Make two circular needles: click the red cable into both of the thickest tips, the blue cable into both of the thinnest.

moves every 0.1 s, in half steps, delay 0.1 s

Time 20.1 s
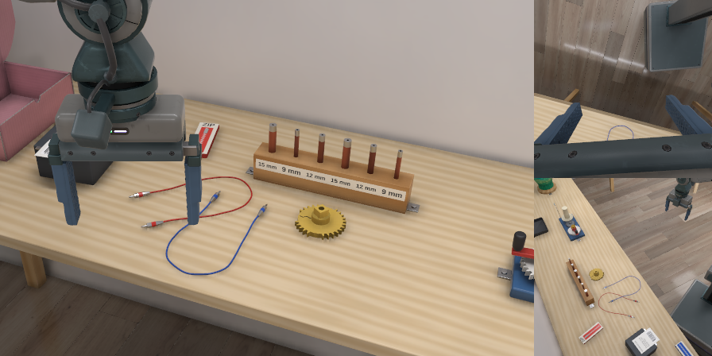C534 R470605384500600500400500496110e388513378

hold
B502500497
B507500489
B514500476
B521499463
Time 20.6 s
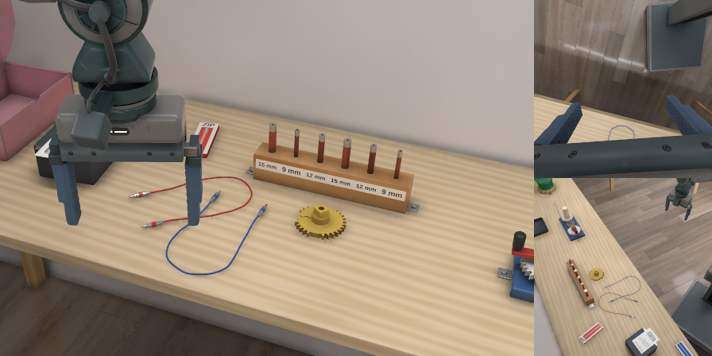C534 R470605383500600500400500498110e388513379

R500500500 B528499453
B534498445
B538498438
B542497431
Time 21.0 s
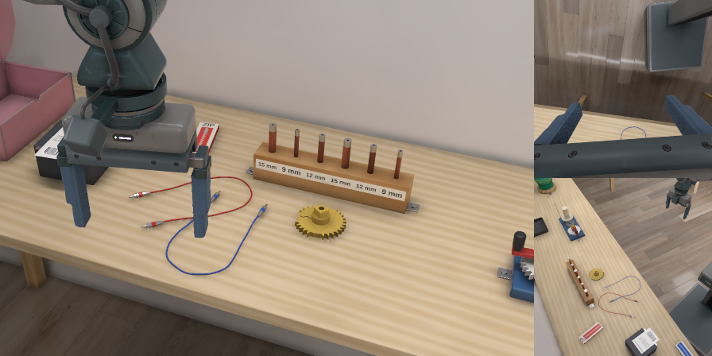C534 R473605380500600500401500512110e391513388

R501500498 B545497427
B547497423
B547496422
B547496422
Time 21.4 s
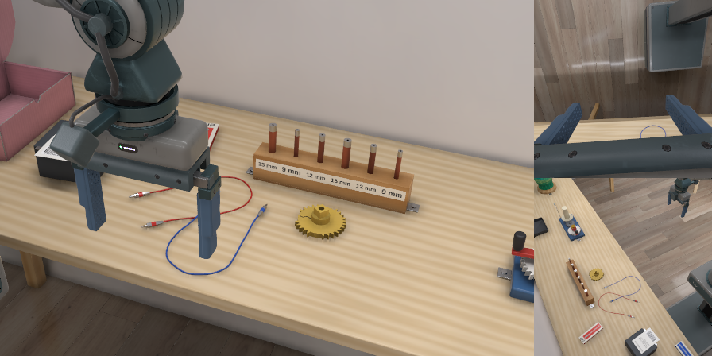C534 R476605375500600500406500534110e398513400

B546496426
B543497432
B540497436
B535497443
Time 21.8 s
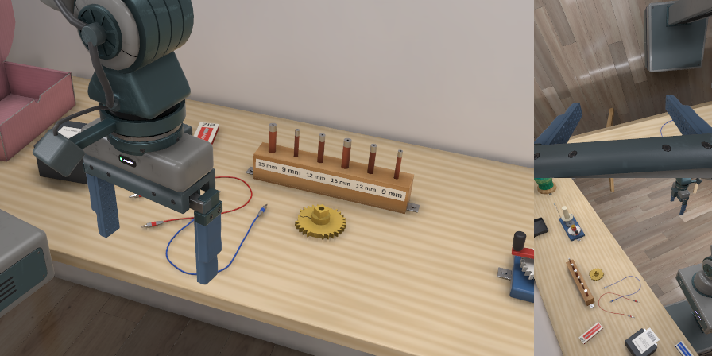C534 R478605370500600500415500552110e407513412

R500500500 B530498452
B524498463
B518499474
R500500500 B510499483
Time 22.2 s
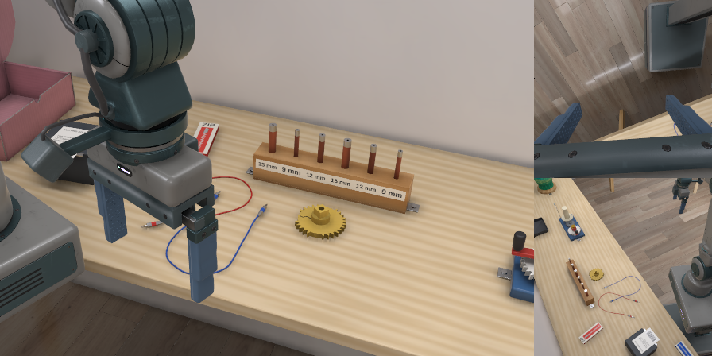C534 R479605366500600500425500566110e416513418

R500500500
hold
hold
hold
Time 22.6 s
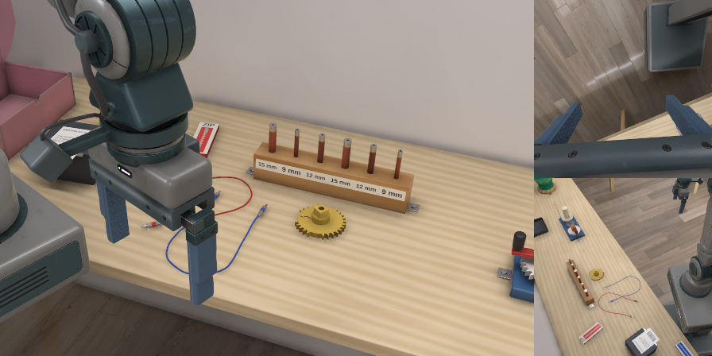C534 R479605366500600500426500567110e417513420

R502502507500502500460 B500500500
R505516534499506502460
R509532566497514503460
R512538584493528508460
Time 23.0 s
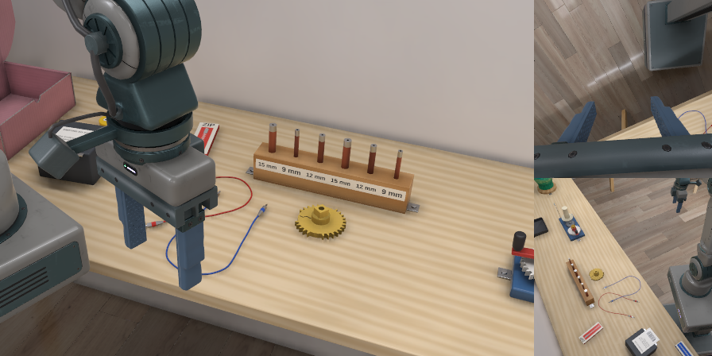C534 R479606369500600500427500568071e417512420

R512538587491542511462
R514538585490550512500
R514538585491552513500
R514538585494554516500
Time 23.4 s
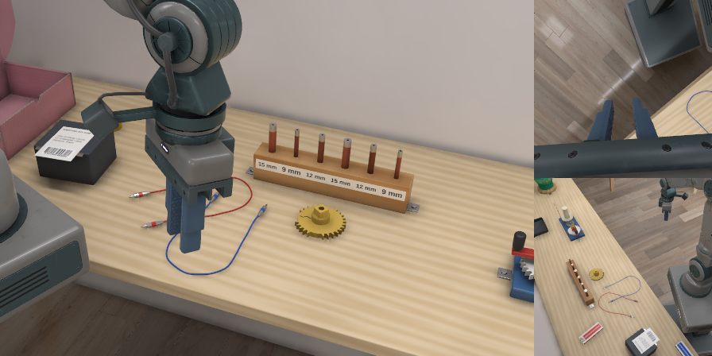C534 R482616390490599494453500588024e418512425

R512540584497554516500
R512540584497554516500
R514540585498554517500
R515540587501554517500
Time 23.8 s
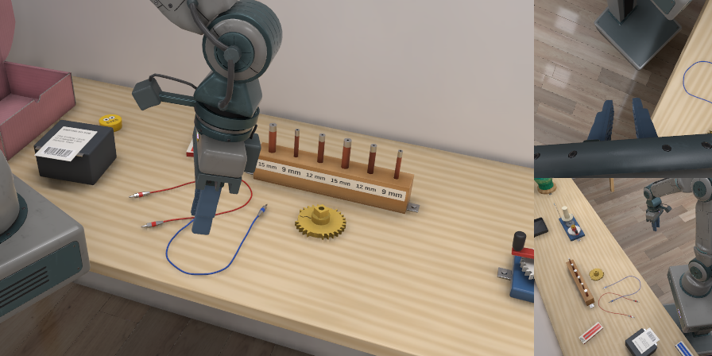C534 R484624408476597498492500600024e427514427

R515540584503552515500
R513540583505552515500
R515540584505554515500
R516542582507554514500
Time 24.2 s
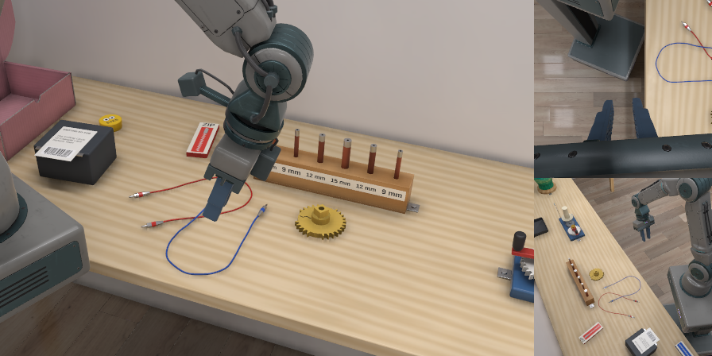C534 R487633427466593511531500595024e440519429

R516542582510552513500
R518542581511552512500
R518544581511552512500
R516544580514554512500e536526494
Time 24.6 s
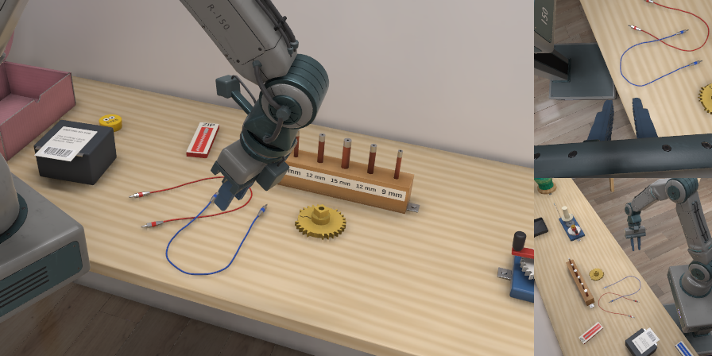C534 R490642445464588531566500575024e450525431

R515544578515554510500e533524489
R516546577515554507500
R516548577516552506500
R517550575517552504500
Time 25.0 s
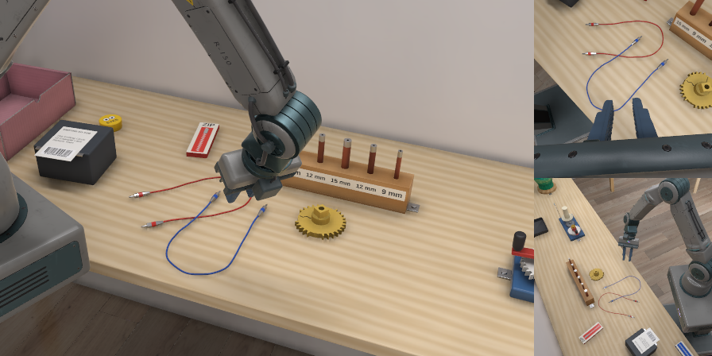C534 R494652462474582552590501543024e458531430

R517550570517552502500
R515548566516548500500
R513546559514542499500
R511550554511532499500
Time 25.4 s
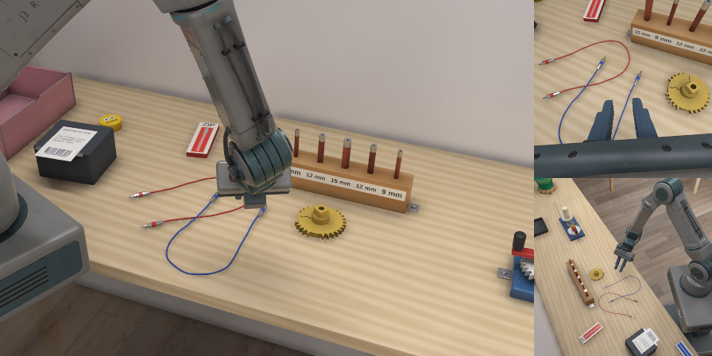C534 R496662476492575566599501512024e465538427

R510554550507524498500
R507554541504514498500
R505546528
R504528514
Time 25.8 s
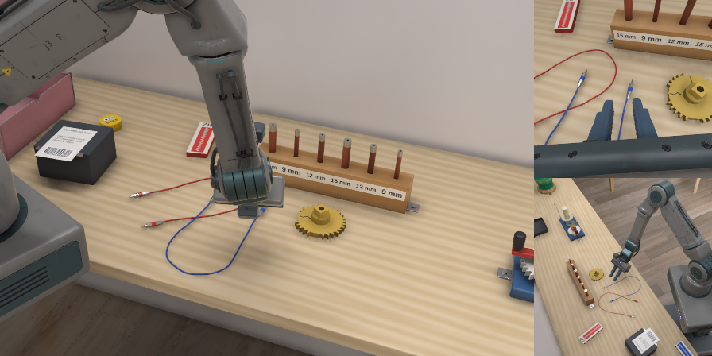C534 R498675487505571571600501493024e474549424

hold
hold
R498498499
R500502503
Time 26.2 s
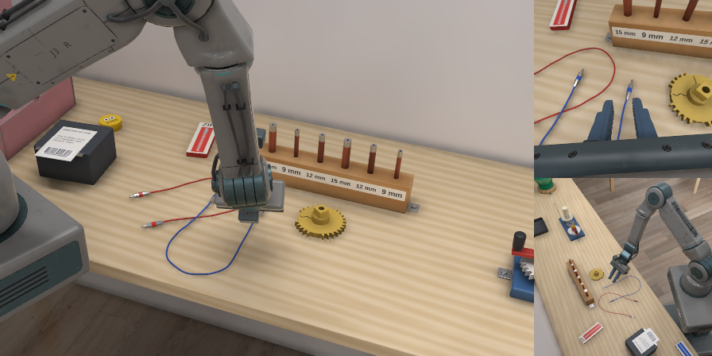C534 R498677489505571571600500493024e477552424

R504518511
R506534521500502500500
R505536522
R503530518
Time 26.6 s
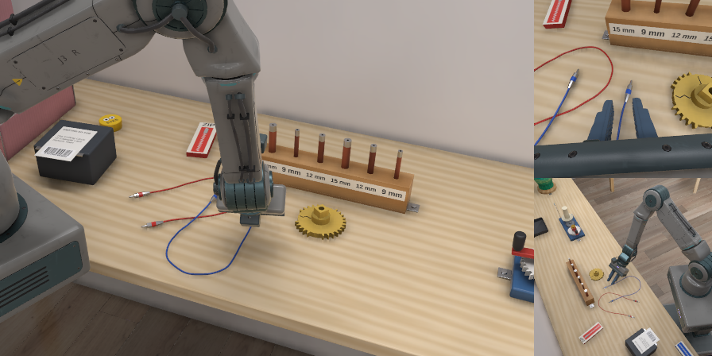C534 R499682492505571571600500492024e479556425

R501526514
R501524511
R500516506
R502508501
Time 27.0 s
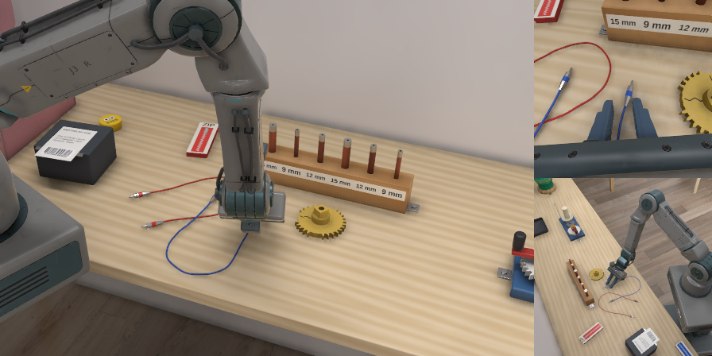C534 R499687495505571570600500492024e483562427

R500504500500500500476
hold
hold
hold
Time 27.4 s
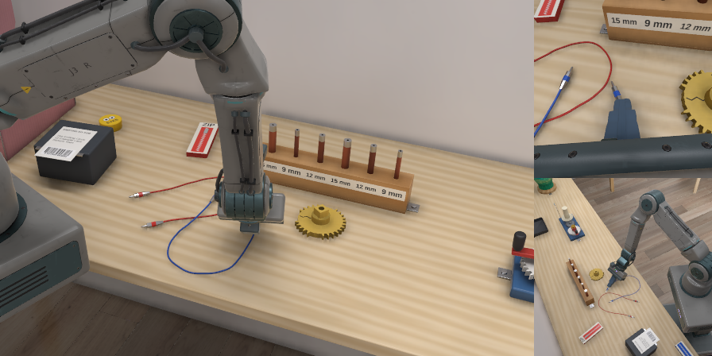C534 R499687494505570571600501492000e483563427

hold
hold
R510472501
R520438501498498499500
R531420500501488498500
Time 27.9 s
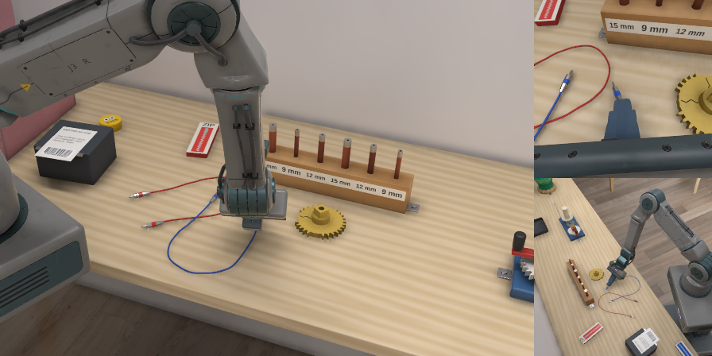C534 R500686494505571571600501492000e482561427

R540424500500476500500
R541440498493464499500
R534454500486452498500
R531466500479448497500
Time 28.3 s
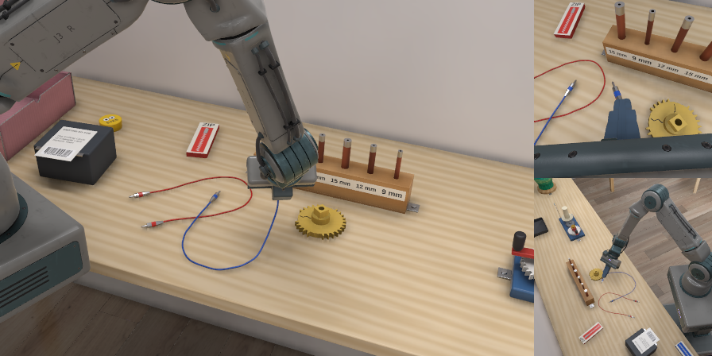C534 R509669495491573568599499513000e476549433

R531472500474450494500
R531474500472452489500
R531472500472452487500
R531474500472452484500
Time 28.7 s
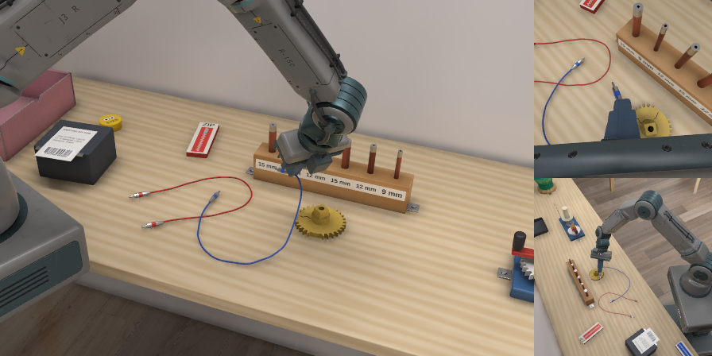C534 R516662495474585546587500549000e473548448

R533476502474452481500
R534476500477452478500
R534478500478452476500
R536478502481452476500
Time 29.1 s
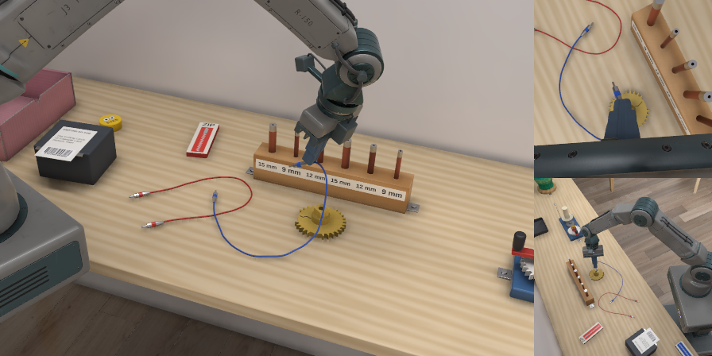C534 R522657495475594523567500574000e470548460

R537478503482452474500
R537478500487452473500
R536476502489452470500
R537476503492452469500
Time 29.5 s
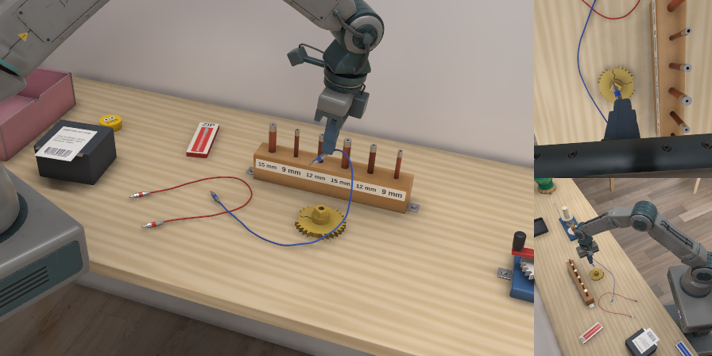C534 R531652495492600503531500595000e467547466

R537478506495452469500
R539480504498454469500
R537478506500454469500
R539478507502452470500
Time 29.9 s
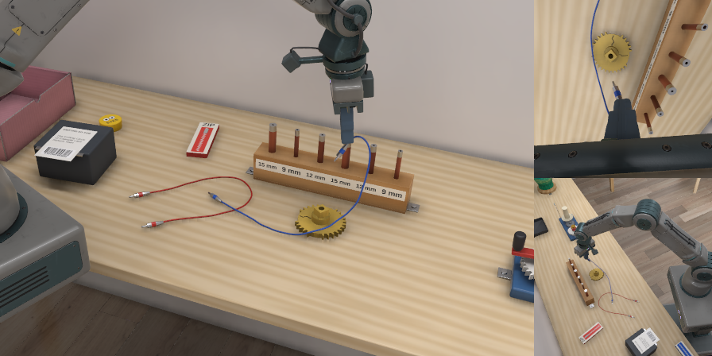C534 R539647497515599501496499600000e462543466

R540478508503452469500
R539480510508452470500
R539480513512452471500
R539482513515452473500
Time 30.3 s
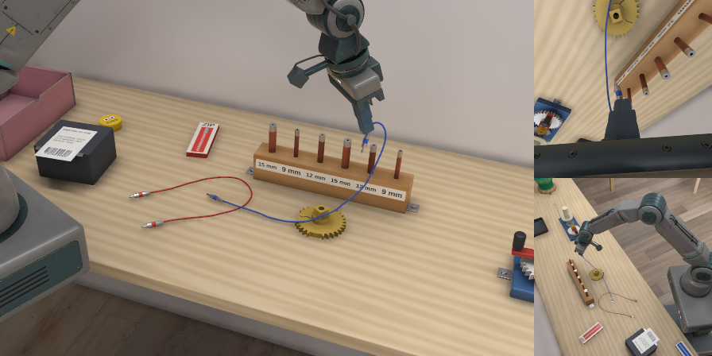C534 R547643499532594512464500593000e461539460

R539484515516452475500
R538488517518454476500
R538492520518456479500
R539498523518462482500
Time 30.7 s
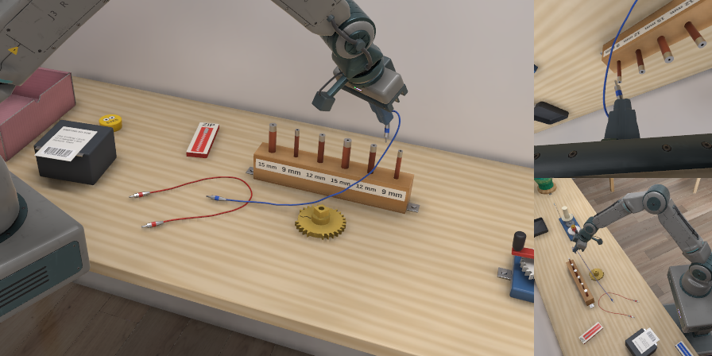C534 R555640502541584536434500575000e468541443

R537508524517470486500
R528526519512482492500
R516540511505492497500
R506530508
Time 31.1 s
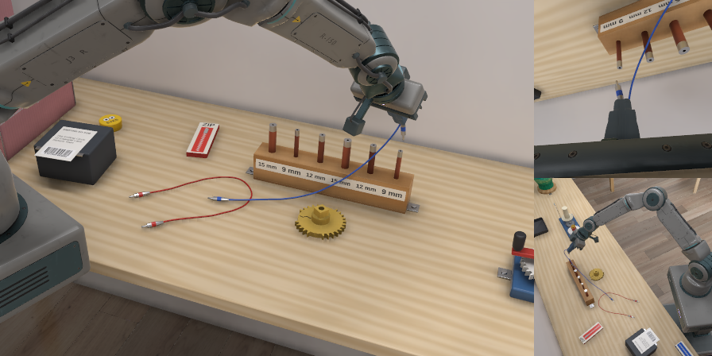C534 R563642507539574554419500558000e479554428

R500512503
hold
hold
hold
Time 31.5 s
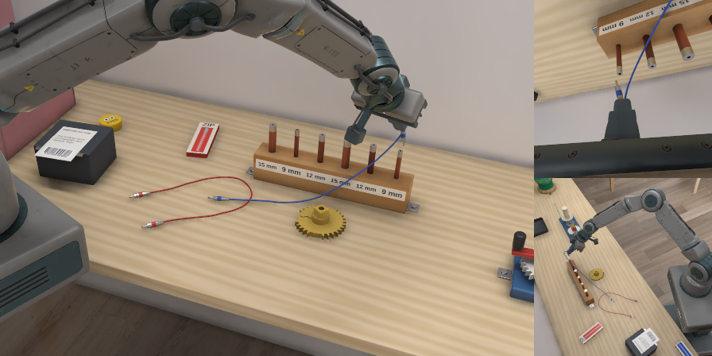C534 R564646508539574555418500557000e481558428

hold
R502502501510500513500
R503506505517500523500
R504506501514500517500
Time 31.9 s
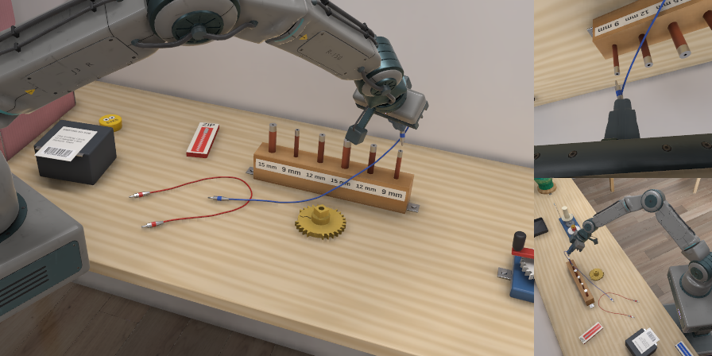C534 R564646508534574559418492557000e482559427

hold
R497498503
hold
hold
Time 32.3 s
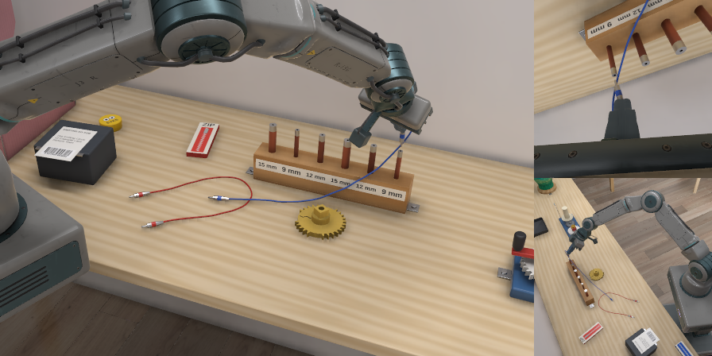C534 R564646508530573562419486557000e484564424

hold
R500500500
R500506503
R500510506
R500514506
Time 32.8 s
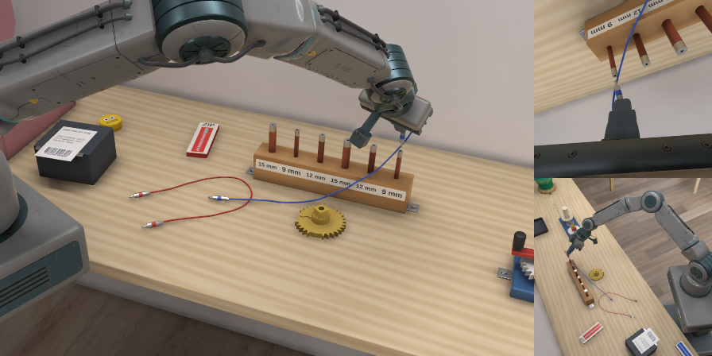C534 R564647509530573562419486557000e484564424

R500516503497500500500
R503514500492498503500
R505512497485498505500
R503512497474498509500
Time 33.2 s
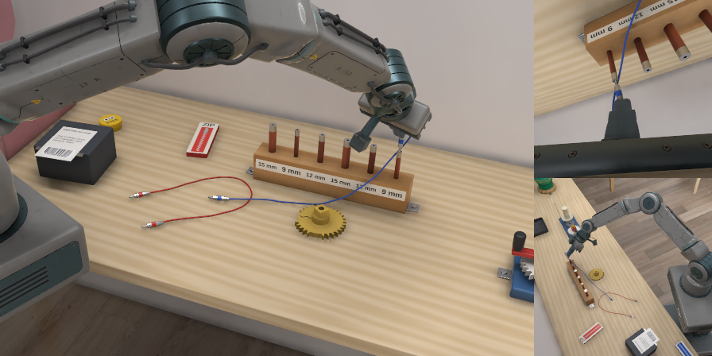C534 R564650509529574560419486557000e485565427

R500514497466498513500
R500516500463498513500
R498518499461498514500
R497526497461498514500
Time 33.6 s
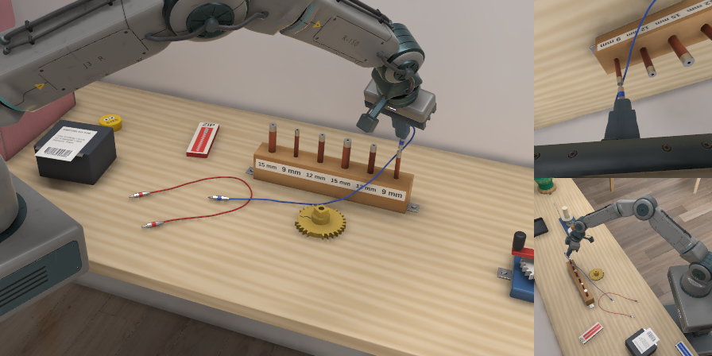C534 R565651509524586546418492557000e483563441

R495534496464498514500
R494544495475500510500
R494550492
R492552491
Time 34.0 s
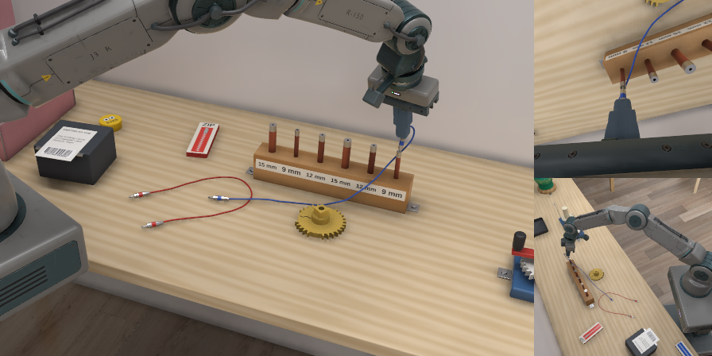C534 R565651509517596524418500557000e483566454

R494546492
R494516498
R496496499
R498490499
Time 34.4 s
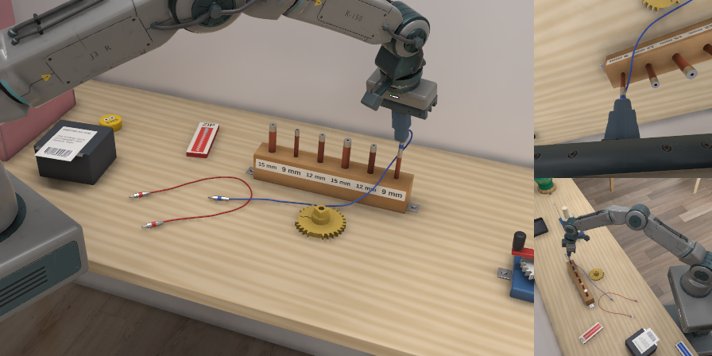C534 R564652508517596522418501557000e483566454

Re504504495
hold
hold
hold
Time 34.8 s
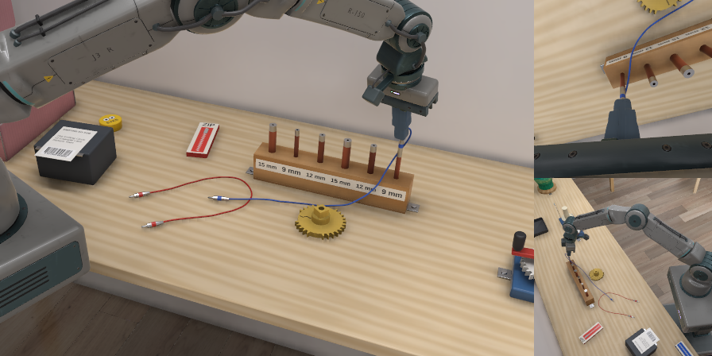C534 R564651508515597521418500557000e483566453

hold
R500500500500500500524
hold
hold
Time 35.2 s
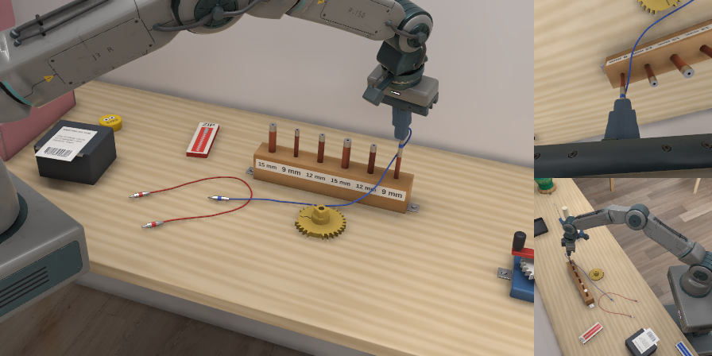C534 R564651508515597521418500557000e483566453

hold
hold
hold
R480480483
R459462468499500502500
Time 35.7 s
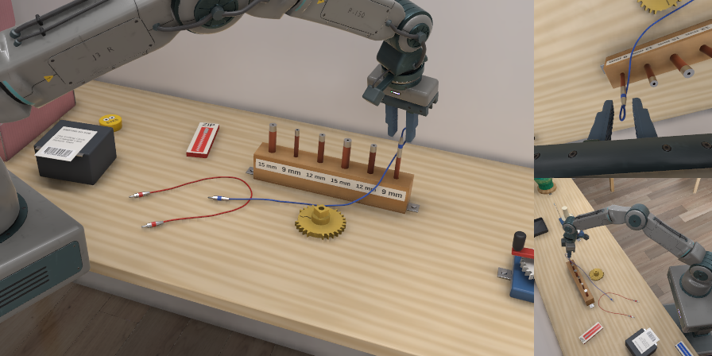C534 R564651508515597521418500557024e483566453

R436454464493508505500
R423462473488518511500
R415474485483528517500
R411486493478536523500
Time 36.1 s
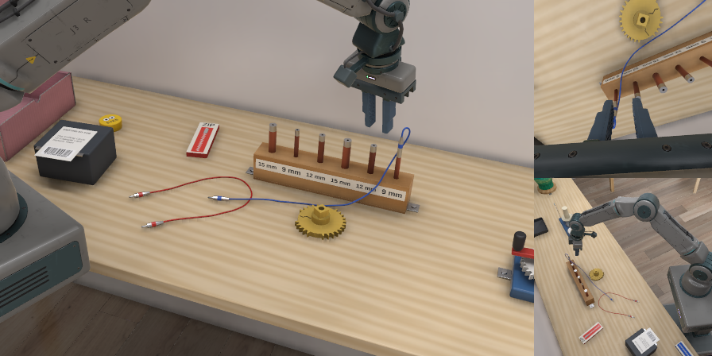C534 R550642500512598514424500565024e475551450

R412498501477540527500
R413508507478542529500
R413520510478542531500
R416526509481542531500
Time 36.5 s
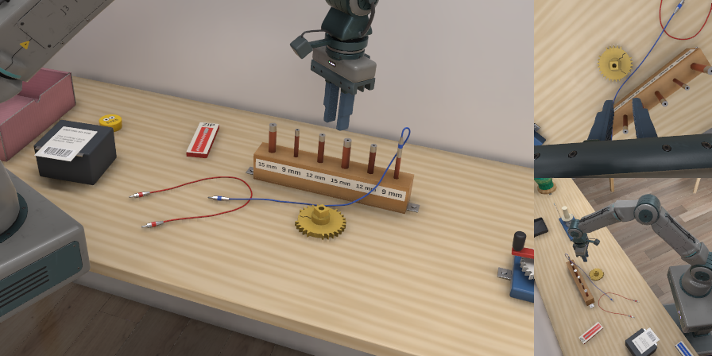C534 R531642500494600496446500584024e468545457

R420536510484542534500
R424542512489542535500
R430548511491540535500
R434552509494540534500
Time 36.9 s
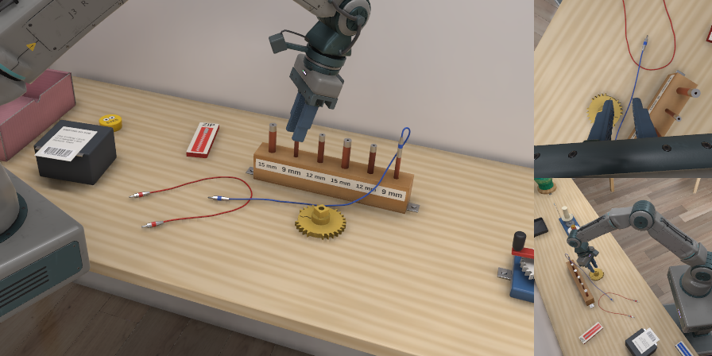C534 R513650503467594491475500597024e470549463

R438558508496542536500
R444560507498540536500
R451558508503536534500
R459556507505534528500
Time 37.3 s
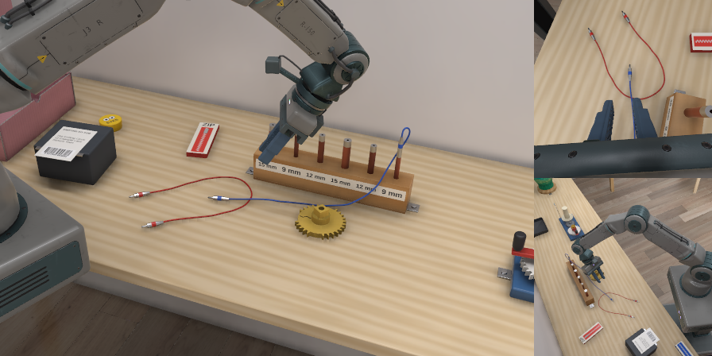C534 R500663504442582502505501600024e476559463

R464556506505528522500
R466556505504522517500e527542478
R472552505504512511500
R479546503502506504500
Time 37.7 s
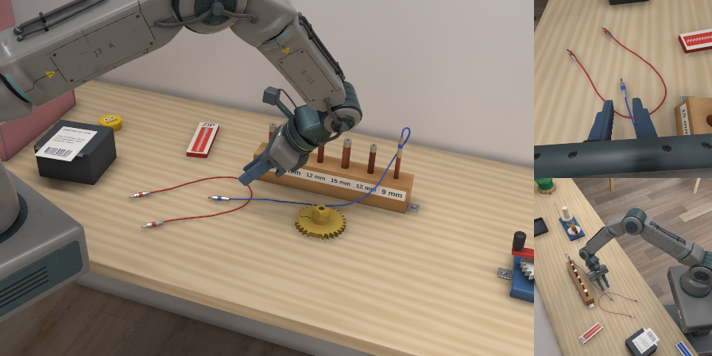C534 R493675505432571517524501597024e482568459

R488528505
R495508503500500500500
hold
hold
R486520507
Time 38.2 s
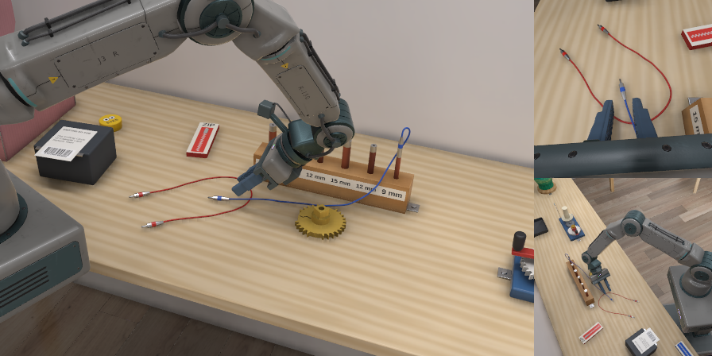C534 R490680506431571518526501597024e484572459

R475540513501502498500
R477540512
R488528505
R494516500
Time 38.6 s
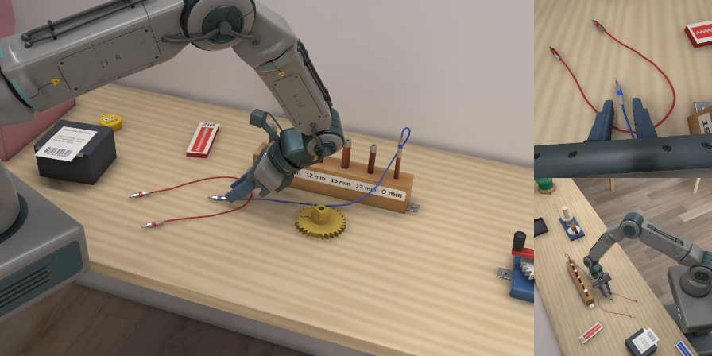C534 R486686508432571519526500596024e485575461

R499508502
R500506500
R500506500500500500476
hold
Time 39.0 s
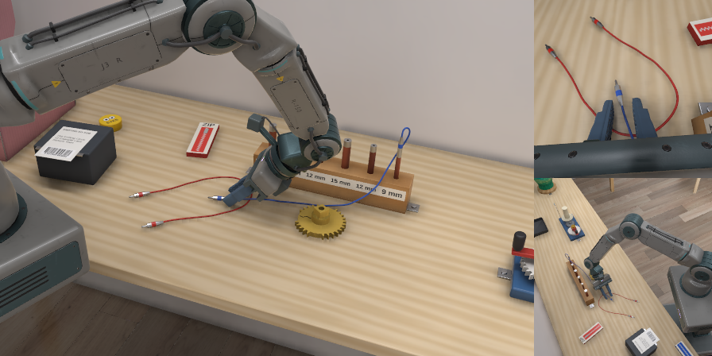C534 R486687508432571519526500596024e485576461

hold
hold
hold
hold
